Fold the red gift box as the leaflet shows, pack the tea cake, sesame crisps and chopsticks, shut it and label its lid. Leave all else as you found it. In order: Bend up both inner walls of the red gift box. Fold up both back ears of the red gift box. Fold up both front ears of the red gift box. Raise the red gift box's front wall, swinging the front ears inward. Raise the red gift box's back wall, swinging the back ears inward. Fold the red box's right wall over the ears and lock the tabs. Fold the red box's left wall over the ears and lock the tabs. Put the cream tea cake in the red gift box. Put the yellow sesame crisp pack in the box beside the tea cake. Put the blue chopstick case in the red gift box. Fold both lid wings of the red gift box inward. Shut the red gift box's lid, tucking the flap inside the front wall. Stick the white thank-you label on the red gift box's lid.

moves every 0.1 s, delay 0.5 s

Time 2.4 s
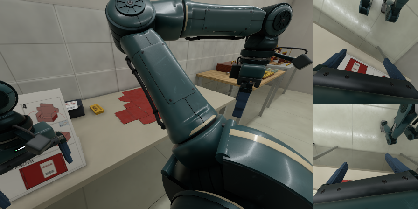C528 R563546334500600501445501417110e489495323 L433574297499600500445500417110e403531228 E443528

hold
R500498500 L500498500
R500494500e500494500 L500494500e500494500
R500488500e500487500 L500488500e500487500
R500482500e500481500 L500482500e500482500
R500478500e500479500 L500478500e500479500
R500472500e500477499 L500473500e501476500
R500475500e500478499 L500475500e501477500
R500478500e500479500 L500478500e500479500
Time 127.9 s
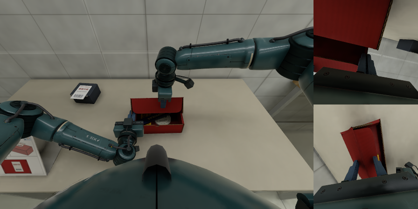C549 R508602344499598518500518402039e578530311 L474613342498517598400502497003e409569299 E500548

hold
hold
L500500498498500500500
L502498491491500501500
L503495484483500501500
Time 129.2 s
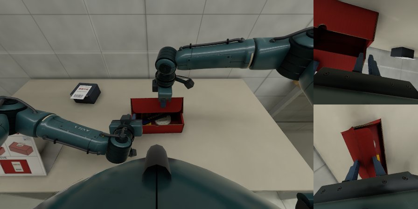C549 R508602345499598518500518402039e578530311 L471610334498556583400498498016e400560296 E500548

R501521491519500500500 L485488487478504502500
R500520492518500501500 L490491490484503501500
R500518494516500501500 L495496494
R500515496513500501500e493513503 L499499498497500501500
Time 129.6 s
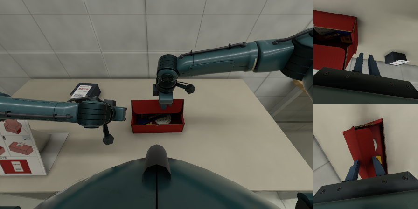C549 R509605343499594534503534406039e580530310 L457603333499583556400494507016e386543288 E500548

R500512497510500500500e491510502
R500509498507500500500e493508502
R500506499e497506500
Re499501500
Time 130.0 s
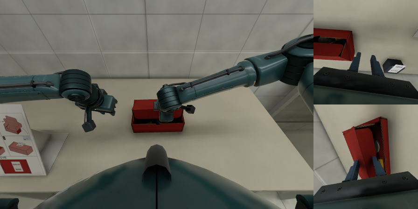C549 R509613340498582557503557418039e578535311 L453599329500594535401495513030e383538284 E500548

R500501500
hold
hold
R500501500499500500513
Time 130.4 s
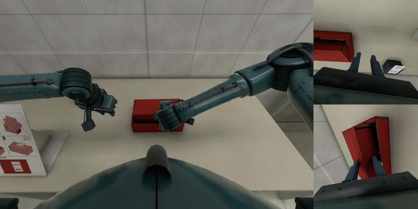C549 R509616339498575566503566425039e576539312 L453599329499594534401494513030e383538285 E500548

R500502497494500500500
R500502495489500500521
R500502492485500500500
R500503490484500500509
R499505490485500500500
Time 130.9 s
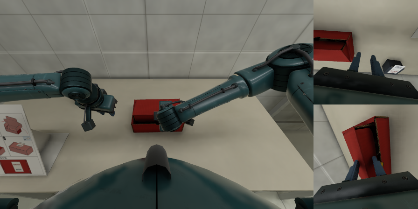C549 R509616339498576565503565424041e576539312 L453599329499594534401494513030e383538285 E500548

R499509491485500500500
R500512493486500500500
R500514494487500500500
R500513496489500500500
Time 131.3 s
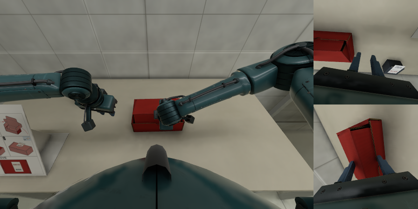C549 R509617336498586552503552415070e578537311 L453599329499594534401494513030e383538285 E500548

R500511497492500500500
R500509499495500500500e496502501
R500507499497500499500
R500504500498500499500
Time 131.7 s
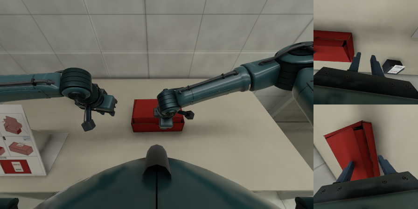C549 R509621333499594534503534406071e579539311 L453599329499594534401494513030e383538285 E500548

hold
hold
hold
R501483502 L489502508503504506506
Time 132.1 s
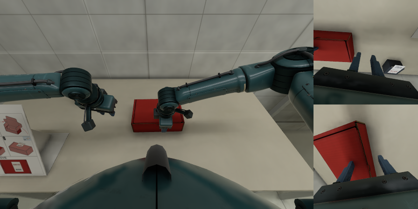C549 R509625332499597524503524403071e577540311 L453599329498594534401494513030e383538285 E500548

R503467507498500501460 L477504516506508514500
R508464524495500501500 L470505521509511519500e500496500
R515474539491500500500 L467505523510513521500
R518482549489500499500 L466505525510513522500
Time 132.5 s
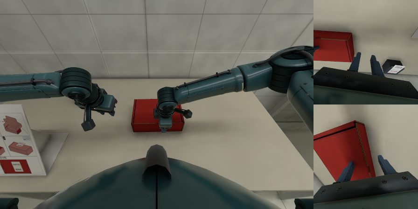C549 R509625332500597523503523403070e577540311 L453599329499594534401494513030e383538285 E500548

R518486550488500500500 L466505525510513523500
R515490541490499500500 L467504525510513523500
R512493531493500500500 L468503525510512522500
R506496517497500500500 L474502520509510518500e498501498
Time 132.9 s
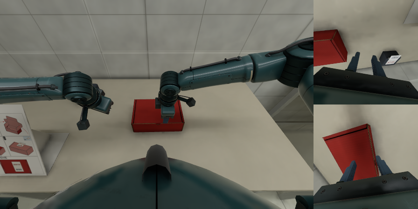C549 R512614341499599516503516401049e581535310 L442601337482587546409468525036e383538284 E500548

R502499506499500500500 L481501514506507513500e499499499
L490500508504504507500
hold
R500500500 L500501500500500500500
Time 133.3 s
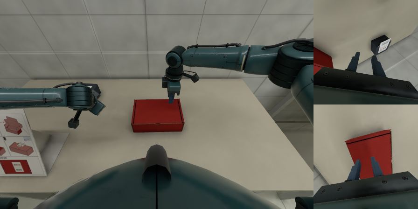C549 R518609358500600501503501400030e576537311 L428603348466570563430437533036e382539283 E500548

hold
L500500500
B500496500
B500489500
